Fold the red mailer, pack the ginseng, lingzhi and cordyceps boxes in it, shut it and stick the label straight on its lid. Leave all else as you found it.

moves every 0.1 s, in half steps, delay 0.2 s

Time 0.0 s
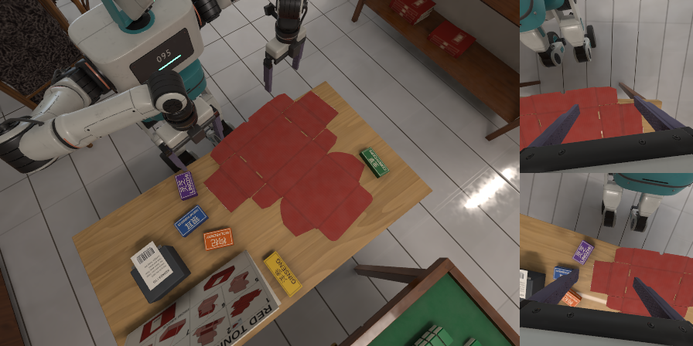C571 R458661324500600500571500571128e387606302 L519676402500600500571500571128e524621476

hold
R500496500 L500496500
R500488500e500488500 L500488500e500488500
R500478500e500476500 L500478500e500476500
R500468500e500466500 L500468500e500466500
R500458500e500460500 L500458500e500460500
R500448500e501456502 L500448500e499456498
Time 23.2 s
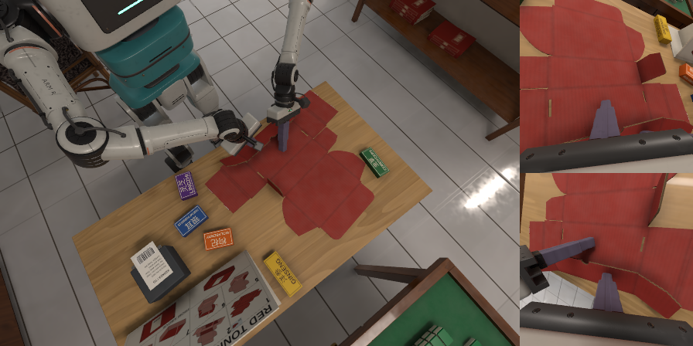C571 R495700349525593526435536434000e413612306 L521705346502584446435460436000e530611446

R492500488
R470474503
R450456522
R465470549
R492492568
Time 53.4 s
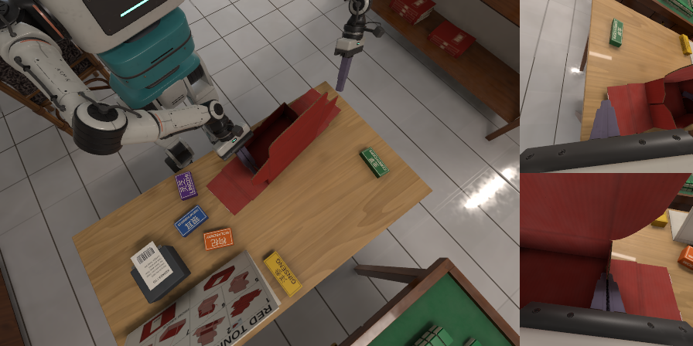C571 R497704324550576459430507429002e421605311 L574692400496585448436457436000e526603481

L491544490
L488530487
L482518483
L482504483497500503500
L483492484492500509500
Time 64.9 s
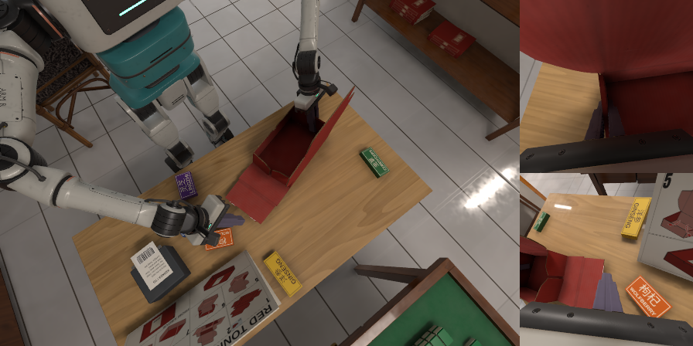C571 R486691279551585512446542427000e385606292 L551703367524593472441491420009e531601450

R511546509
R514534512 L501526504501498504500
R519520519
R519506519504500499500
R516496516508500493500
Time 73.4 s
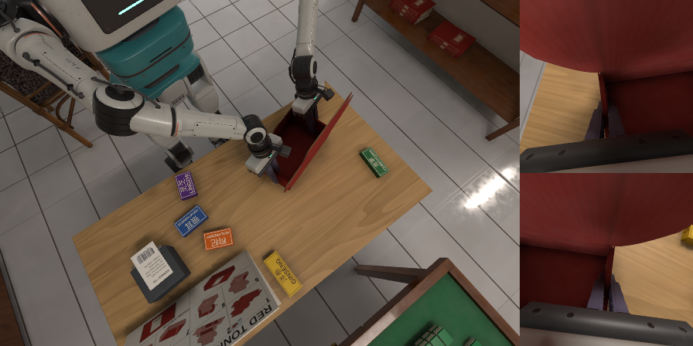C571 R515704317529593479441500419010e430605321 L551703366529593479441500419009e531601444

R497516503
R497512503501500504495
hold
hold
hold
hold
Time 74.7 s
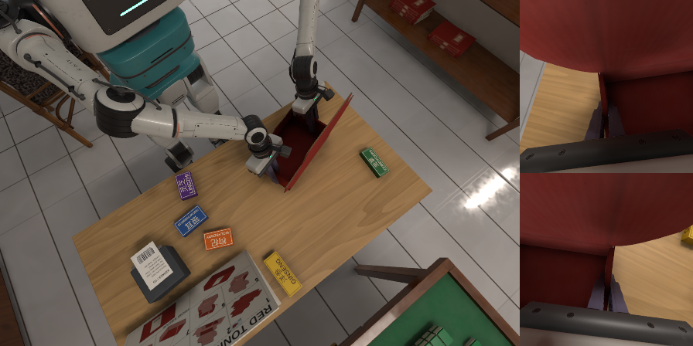C571 R515704317529593479441500419009e430605321 L551703366529593479441500419009e531601445

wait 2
R500500500500500500540 L500502500500500500540
R500500500500500500540 L500502500500500500540
R500502500500500500540 L500500500500500500540
R500502500500500500540 L500500500500500500540
R500500500500500500540 L500500500500500500538
R500500500500500500537
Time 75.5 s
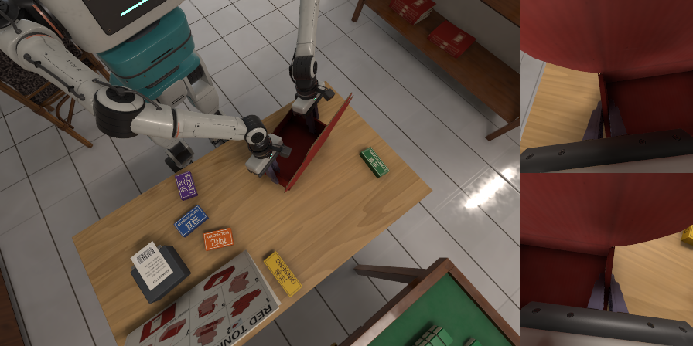C571 R515704317529593479441500419017e430605321 L551703366529593479441500419023e531601445

hold
hold
R495482506501500502500 L495484506503498501500
R487450511 L487454512
R481422512501502502500 L484424517
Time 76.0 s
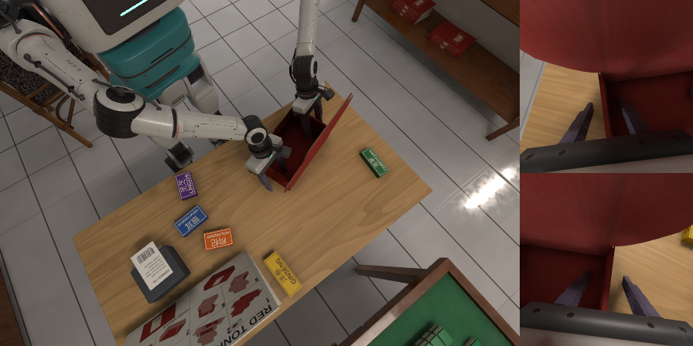C571 R515704317529593479441500419076e430605321 L551703366529593479441500419061e531601445

R481410514 L484408517
R470424499498506501500 L505422530501508502500
R445454473493516498500 L537456551500520500500e496478575
R429478453489524497500 L560482565500528500500e492492582
R422492445485526498500 L570494568500530500500e488506583
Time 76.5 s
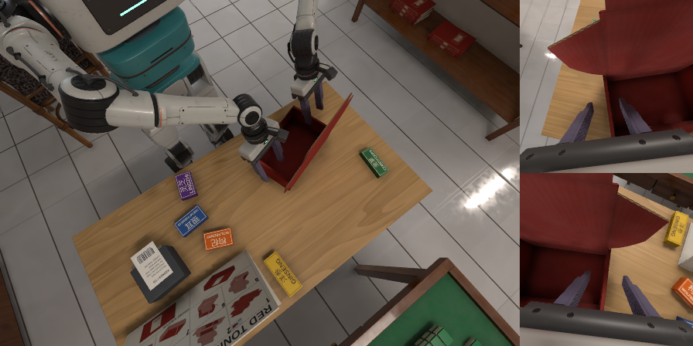C571 R509685319528594478439499421076e425590315 L549684372528594479440500420061e531592455

R419498442485528498500 L577498558497530499500e488506562
R418500440485530498500e459494469 L587502538497530499500e492506528
R416500440485530498500e454504466 L592502505499528498500
R416500440485528498500e451514465 L589506470499524498500
R419500442485528498500e455514470 L584508447499522498500
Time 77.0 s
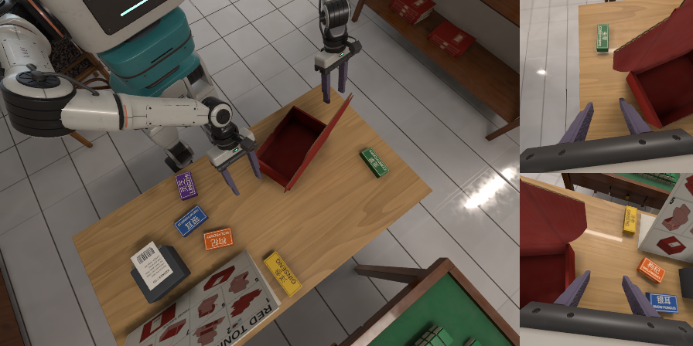C571 R488681304523588459421492439076e414581307 L569681388521593471420499440061e529593473

R421500443487528498500e456518472 L580506439501520497500
R436500455489522499500e461520477 L562506449501514496500
R468500479494512500500e482514489 L528504475
R492500496 L506502494499502498500
hold
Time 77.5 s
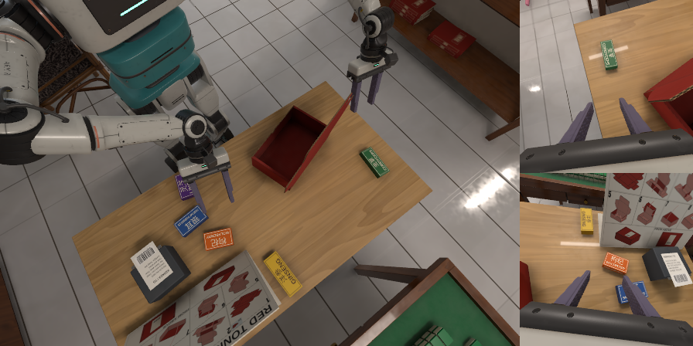C571 R466681287513582444408488463076e401586298 L591683375516593467410500456061e531599451

hold
hold
R500500500
R498498501 L498498501
hold
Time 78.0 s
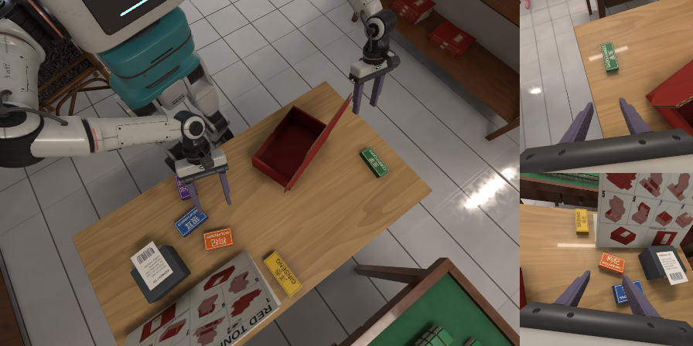C571 R466681287512581443408488463076e401586298 L591683375516593466410500457061e531599451

R498500501
L500500500
hold
hold
B507500502
B521500506
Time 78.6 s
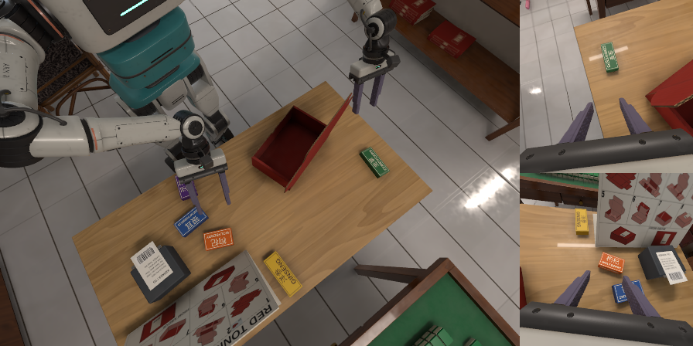C571 R466681288512581443408488463076e401586298 L591683375516593466410500457061e531599451

B536500510
L503506497 B547501514
R501502497 B552501515
B551501515
B543500513
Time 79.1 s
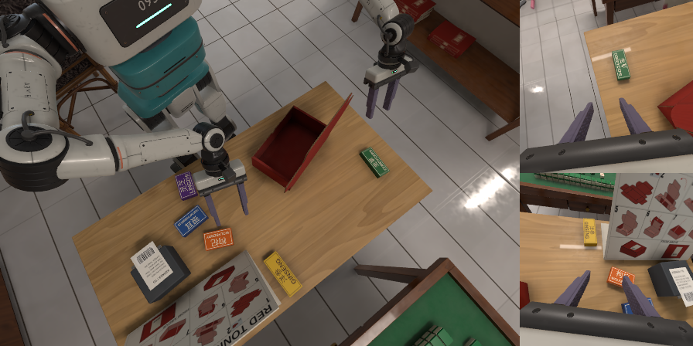C571 R482681278514581444409488460076e414586288 L605682370518593467412500453061e540599445

B530500509
B514500504
hold
hold
hold
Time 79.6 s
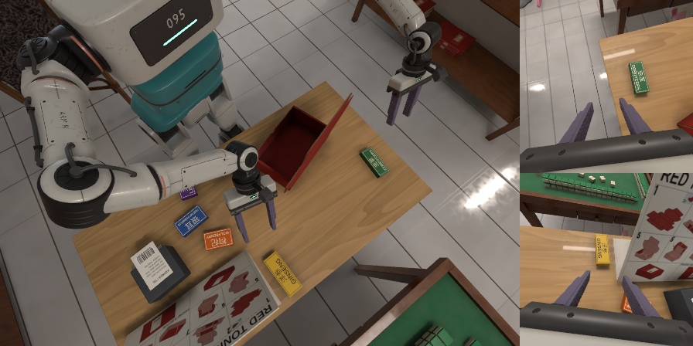C571 R500681269516582444411488457076e434586274 L619683365518593468413500450061e554599437

hold
hold
hold
R517508474 L485506467
R536518447 L471514434
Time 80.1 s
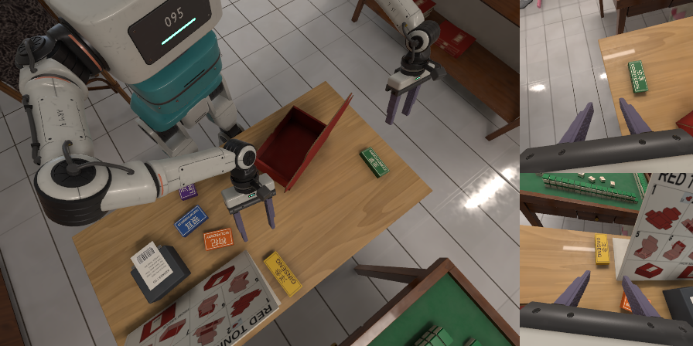C571 R499681269516581444411488457076e433586275 L618682365519593468413500450061e553599437

R545524438 L465520421
R547522441 L468518424
R543518451499498498500 L466516425
R537514459 L466516425
R526510471e516508510 L470516432
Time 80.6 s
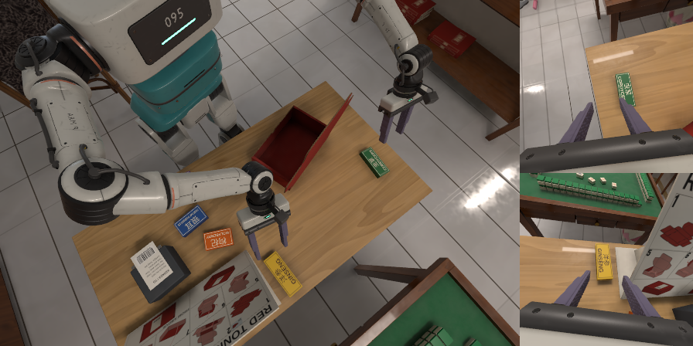C571 R509686256515582444411488457076e436591276 L611686347519593468413500450061e553600426

R518508484 L476512443
R510502491 L484508461
L488504474
hold
L499500496
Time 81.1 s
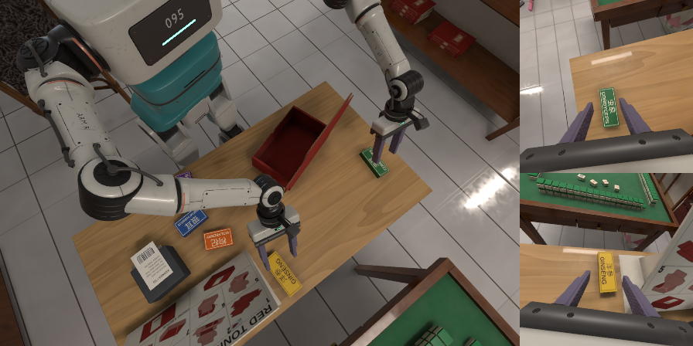C571 R515688250516581444411488456076e440594278 L604690332519593468413500450061e551603413

hold
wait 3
L501500502
R501500502 L501500504
hold
hold
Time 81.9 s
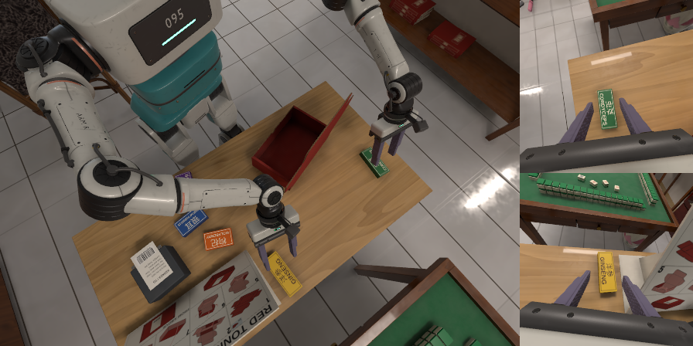C571 R515688250517581444411488456076e440594278 L604690331519593468413500450061e550604411

hold
R506528479 L500522500
R511556461 L499544503
R511558461 L501548502
R509542470500498500500 L502538499
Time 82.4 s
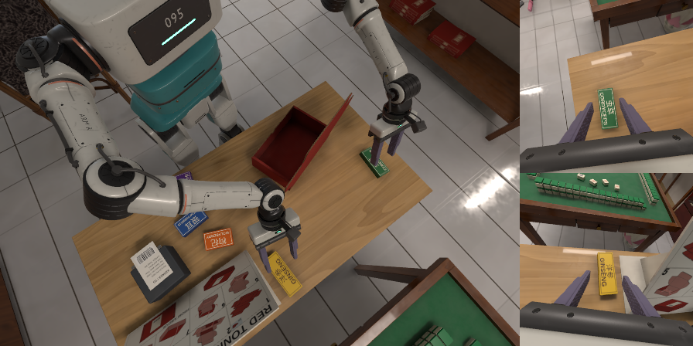C571 R516692247516581444411488457076e441596278 L604693332519593468413500450061e550605411

R508534479 L498532501
R509532482499496498500 L498528501
R518522497504486492500 L500526500
R525510513507478489500e472510484 L500522500
R526506521507476487500e467510481 L500514500
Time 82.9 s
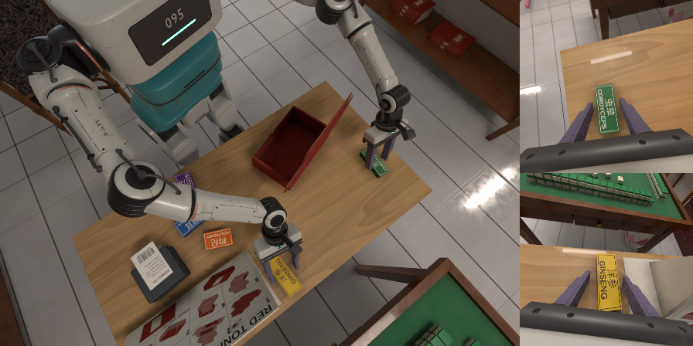C571 R519703240519582445412489454076e444607281 L604703332519593468413500450061e548612409

R525506519507476487500
R516504512506484492500
R506500505
hold
hold
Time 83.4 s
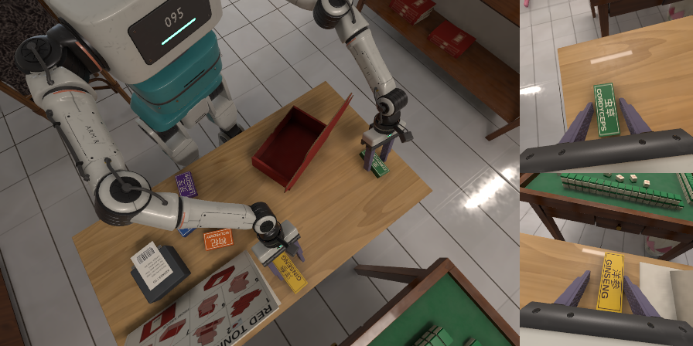C571 R524705244535582455422500438076e437609277 L604705332519593468413500450061e547614407

hold
R500500500500500500497 L500500500500500500497
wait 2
R500500500500500500497 L500500500500500500497
hold
R500500500500500500497 L500500500500500500497
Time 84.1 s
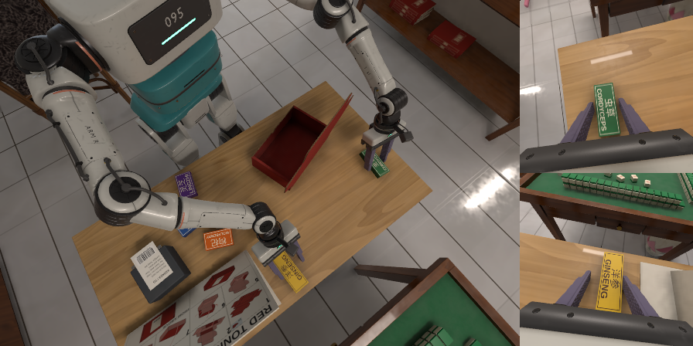C571 R524705245536582455422500438070e437609277 L604705332519593468413500450056e547614407

hold
R500500500500500500497 L500500500500500500497
hold
R500500500500500500497 L500500500500500500497
hold
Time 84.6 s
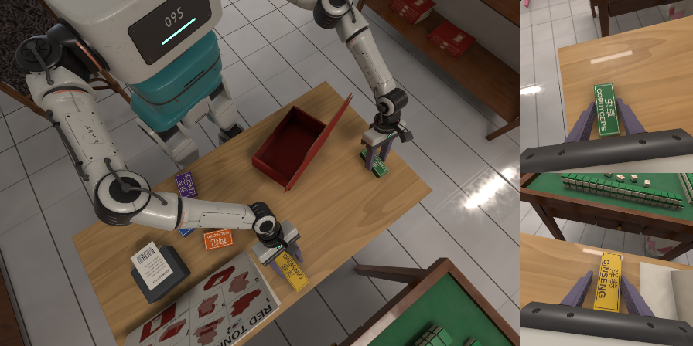C571 R524705245536582455422500438064e437609277 L604705332519593468413500450050e547614407

R500500500500500500497 L500500500500500500497
hold
R500500500500500500497 L500500500500500500497
hold
R500500500500500500497 L500500500500500500497
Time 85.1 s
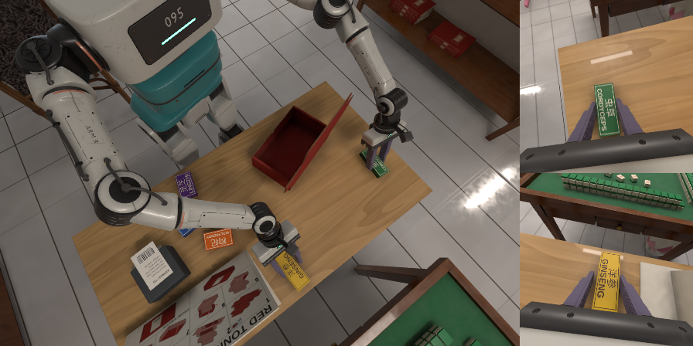C571 R524705245536582455422500438058e437609277 L604705332519593468413500450045e547614407

L500500500500500500497
R500500500500500500497 L500500500500500500497
hold
R500500500500500500497 L500500500500500500497
hold
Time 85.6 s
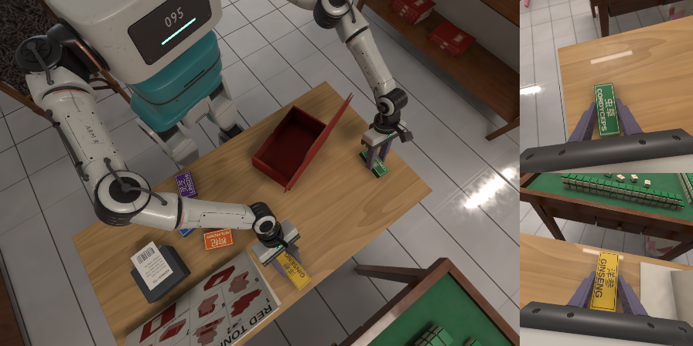C571 R524705245536582455422500438050e437609277 L604705332519593468413500450044e547614407

R500500500500500500497
R500500500500500500497
hold
R500500500500500500497
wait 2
R497468503 L501478502
R493436511 L501456504
R482422529 L504446513
R467428550500498500500 L505450528500498500500
R456432562500496500500 L511458547498496501500
